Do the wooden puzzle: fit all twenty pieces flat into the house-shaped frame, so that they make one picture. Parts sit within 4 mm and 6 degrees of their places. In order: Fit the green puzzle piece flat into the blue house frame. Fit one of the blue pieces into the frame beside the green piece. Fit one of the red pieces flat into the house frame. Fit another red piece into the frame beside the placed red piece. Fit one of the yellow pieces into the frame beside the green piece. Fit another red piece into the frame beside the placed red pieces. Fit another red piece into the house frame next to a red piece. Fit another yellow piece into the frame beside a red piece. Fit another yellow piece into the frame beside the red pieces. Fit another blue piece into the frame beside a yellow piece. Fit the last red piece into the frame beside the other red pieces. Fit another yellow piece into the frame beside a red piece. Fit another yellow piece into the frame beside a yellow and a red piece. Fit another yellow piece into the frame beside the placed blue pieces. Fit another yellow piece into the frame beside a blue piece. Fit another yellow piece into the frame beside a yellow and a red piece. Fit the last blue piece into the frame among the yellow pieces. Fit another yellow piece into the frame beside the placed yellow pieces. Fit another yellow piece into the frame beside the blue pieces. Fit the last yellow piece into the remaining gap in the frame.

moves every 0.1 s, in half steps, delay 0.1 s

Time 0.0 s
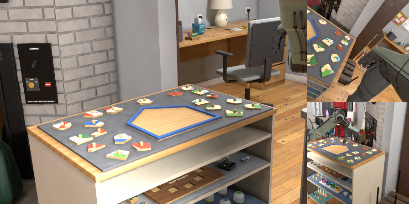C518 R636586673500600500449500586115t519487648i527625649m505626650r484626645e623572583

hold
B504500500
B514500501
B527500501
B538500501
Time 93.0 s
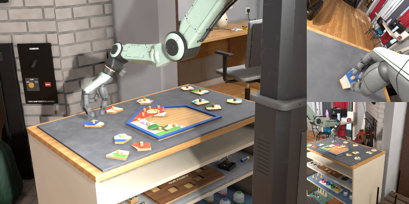C518 R436634648501600500402501482019t520537649i531575650m508575650r487548579e523559598

R490506498
hold
hold
hold
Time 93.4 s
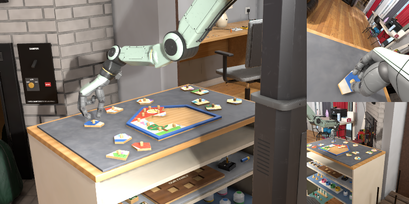C518 R434635647500600500401500485019t520537649i531575650m508575650r487548579e522559597

R501512502
R503522501t500504500i500497500m500497500
R501522502t500507500i500494500m500494500
R500516500
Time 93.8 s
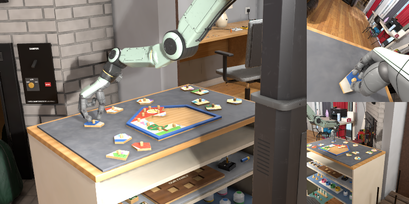C518 R434639647500600500401500485015t520539649i531574650m508574650r487548579e521559597

R500508500t500506499i500494499m500494499
Rt500506499i500494499m500494499
R500500500i500495500m500494500
Rt500501500i499500500m500499500
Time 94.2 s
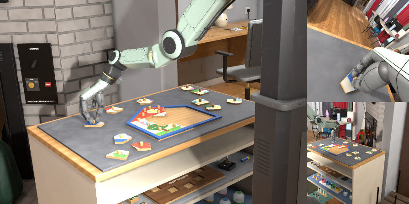C518 R434640647500600500401500485003t520545649i532567650m508566650r487548579e521558598

Rt500502499i499500499r500500499
Rm500501499r500500497
R500498500
R500492500r500500497
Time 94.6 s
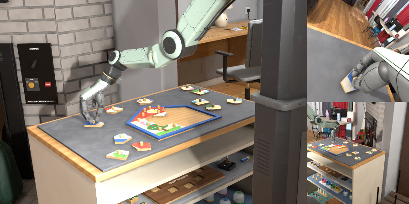C518 R434640647500600500401500485003t520545649i531568650m508567650r487549578e521558598

R500482500
R504476498
R516472497500502500500
R533474496499506498500
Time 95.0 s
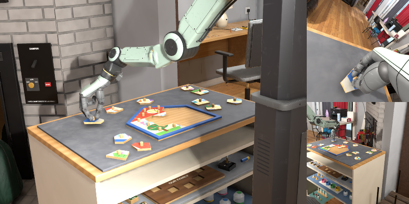C518 R434636647500600500401500486003t520546649i531568650m508567650r487549575e522559597

R551476492499508498500
R568480490500510500500
R582488488500514500500
R592494485500516500500
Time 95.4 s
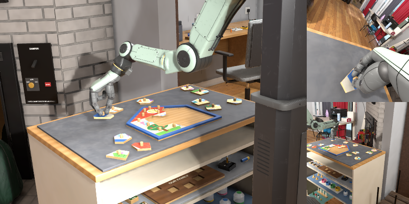C518 R447631645500600501400500493003t520546649i531568650m508567650r487549575e532568590

R596498486499516498500
R596500484499516498500
R596500486499516498500
R598502485499516498500
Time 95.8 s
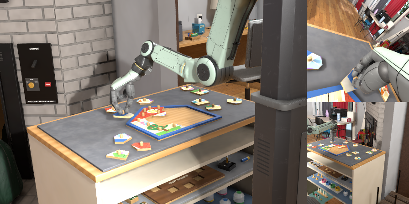C518 R468630642500600501400500505003t520546649i531568650m508567650r487549575e547577577

R598502485499516498500
R598502485499516498500
R598502485499516498500
R598502485499516498500
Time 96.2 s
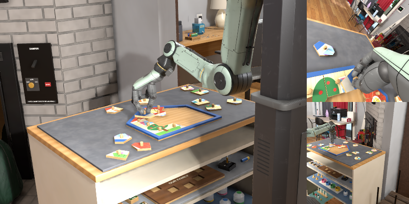C518 R490630639500600501402500518003t520546649i531568650m508567650r487549575e560582564

R596502486499516498500
R596502486499514498500
R588504487499514498500
R577508490499512498500
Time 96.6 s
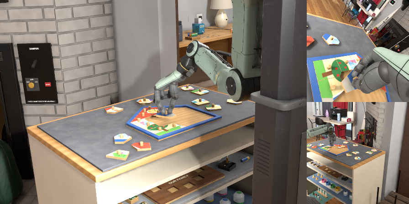C518 R511630636500600500404500529003t520546649i531568650m508567650r487549575e567583552

R558514492499510498500
R541518495499508498500
R525522498
R513522499
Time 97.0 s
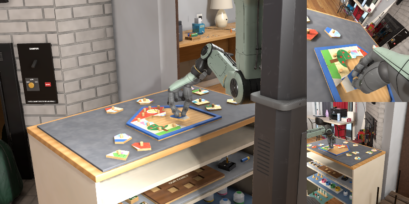C518 R523633634500600500407500536003t520546649i531568650m508567650r487549575e569583544

R506516499
hold
hold
hold
R502500499502508499500
